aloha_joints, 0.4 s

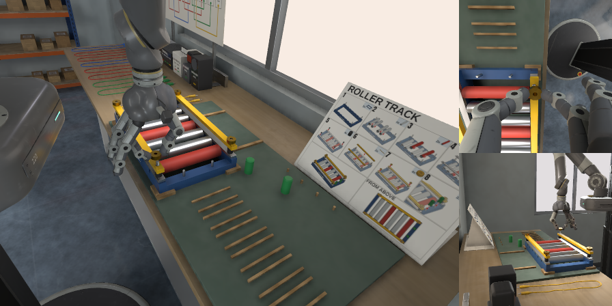R joints 24 39 63 144 -79 43 -113, 323 177 964, 0 0 -100, -96 -29 0, 20, tips 0 -24 176, 30 94 177, 0 20 178, -30 94 177. Torso joints 871. Base. Camera 341 -391 1363, 24 78 -58, 97 -24 8
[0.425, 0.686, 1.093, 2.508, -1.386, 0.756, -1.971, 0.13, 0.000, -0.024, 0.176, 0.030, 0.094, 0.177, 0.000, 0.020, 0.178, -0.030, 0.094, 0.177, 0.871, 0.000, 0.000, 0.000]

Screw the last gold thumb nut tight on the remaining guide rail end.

[0.415, 0.694, 1.076, 2.501, -1.397, 0.753, -1.967, 0.04, 0.000, -0.011, 0.171, 0.030, 0.094, 0.177, 0.000, 0.001, 0.170, -0.030, 0.094, 0.177, 0.871, 0.000, 0.000, 0.000]
